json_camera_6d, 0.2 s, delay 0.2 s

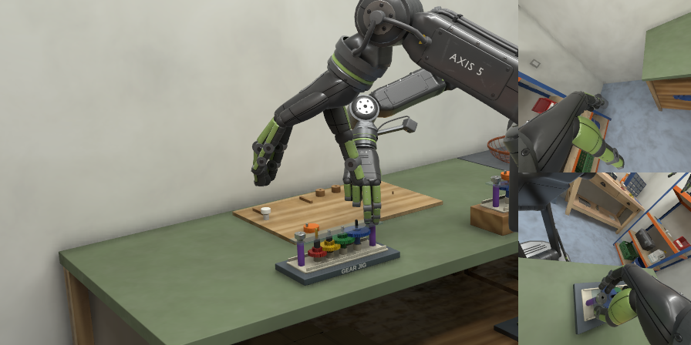R 235 88 1808, 5 96 27, -11 27 -96, 31, tips 15 24 124, 24 70 126, 7 70 125, -10 40 66, -22 40 59. L 67 3 1081, 6 96 27, 94 3 -34, 96, tips 15 12 123, 21 -106 124, 4 -106 125, -13 -107 122, -28 -104 102. Base. Camera 1517, -6 -96 -26
{"right": {"position": [0.235, 0.088, 1.808], "rotation": [0.993, -0.023, -0.116, -0.106, 0.272, -0.957], "gripper": 0.031, "thumb": [0.015, 0.024, 0.124], "index": [0.024, 0.070, 0.126], "middle": [0.007, 0.070, 0.125], "ring": [-0.010, 0.040, 0.066], "little": [-0.022, 0.040, 0.059]}, "left": {"position": [0.067, 0.003, 1.081], "rotation": [0.337, -0.270, 0.902, 0.940, 0.035, -0.340], "gripper": 0.096, "thumb": [0.015, 0.012, 0.123], "index": [0.021, -0.106, 0.124], "middle": [0.004, -0.106, 0.125], "ring": [-0.013, -0.107, 0.122], "little": [-0.028, -0.104, 0.102]}, "base": [0.000, 0.000, 0.000]}

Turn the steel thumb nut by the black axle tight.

{"right": {"position": [0.235, 0.088, 1.808], "rotation": [0.929, -0.146, 0.339, 0.366, 0.226, -0.903], "gripper": 0.031, "thumb": [0.015, 0.024, 0.125], "index": [0.024, 0.070, 0.126], "middle": [0.007, 0.069, 0.125], "ring": [-0.010, 0.040, 0.066], "little": [-0.021, 0.039, 0.060]}, "left": {"position": [0.066, 0.003, 1.081], "rotation": [0.337, -0.269, 0.902, 0.940, 0.036, -0.340], "gripper": 0.096, "thumb": [0.015, 0.012, 0.123], "index": [0.021, -0.106, 0.124], "middle": [0.004, -0.106, 0.125], "ring": [-0.013, -0.107, 0.122], "little": [-0.028, -0.104, 0.102]}, "base": [0.000, 0.000, 0.000]}
